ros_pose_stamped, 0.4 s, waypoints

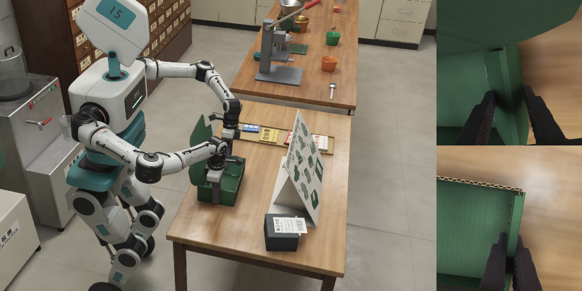R 502 -117 825, 1 0 -100, 0 -100 0, 9. L 497 98 845, 0 -24 -97, -1 97 -24, 43. Base. Camera 795 -1432 2033, -18 80 -58, 97 23 2
right_pose: {position: {x: 0.5019, y: -0.1167, z: 0.8249}, orientation: {x: -1.000, y: 0.000, z: -0.007, w: 0.001}}
right_gripper: {position: 0.0088}
left_pose: {position: {x: 0.4968, y: 0.0983, z: 0.8451}, orientation: {x: 0.003, y: -0.993, z: 0.120, w: 0.001}}
left_gripper: {position: 0.0428}
base: {forward: 0.0000, left: 0.0000, turn_left: 0.000}

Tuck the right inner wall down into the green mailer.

right_pose: {position: {x: 0.5011, y: -0.1166, z: 0.8169}, orientation: {x: -1.000, y: -0.001, z: -0.002, w: 0.002}}
right_gripper: {position: 0.0003}
left_pose: {position: {x: 0.4982, y: 0.1002, z: 0.8273}, orientation: {x: 0.003, y: -1.000, z: 0.002, w: 0.002}}
left_gripper: {position: 0.0217}
